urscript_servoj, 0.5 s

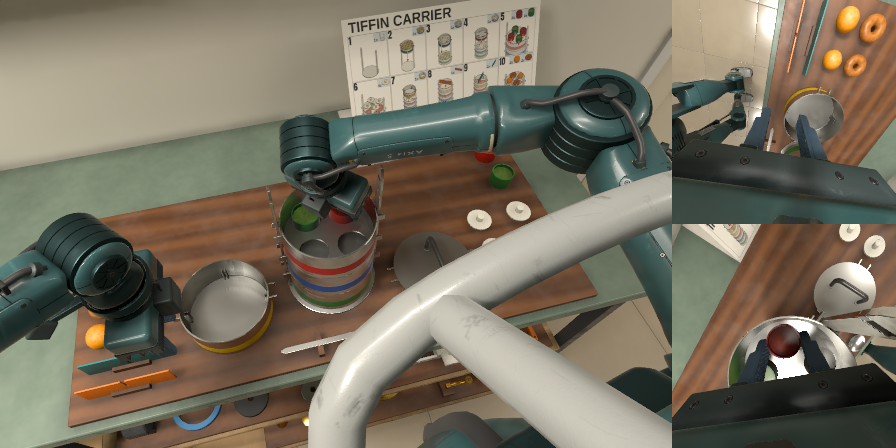R joints 100 9 -104 82 -95 91 124, 516 -44 182, 21 -28 -94, -78 -62 1, 44. L joints 123 56 -124 118 103 -76 -42, 397 247 195, 0 -1 -100, 99 -12 0, 36. Torso joints 452. Base. Camera 129 99 748, 52 -18 -83, -35 -94 -2
servoj([1.7473, 0.1581, -1.8082, 1.4299, -1.6646, 1.5933, 2.1555]) # right
rq_move(154) # right
servoj([2.1406, 0.9824, -2.1661, 2.0616, 1.7984, -1.3291, -0.7334]) # left
rq_move(171) # left
set_torso([0.452])
set_base([0.000, 0.000, 0.0000])

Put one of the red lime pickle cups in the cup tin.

servoj([1.7386, 0.1535, -1.8138, 1.4217, -1.6670, 1.5907, 2.1532]) # right
rq_move(119) # right
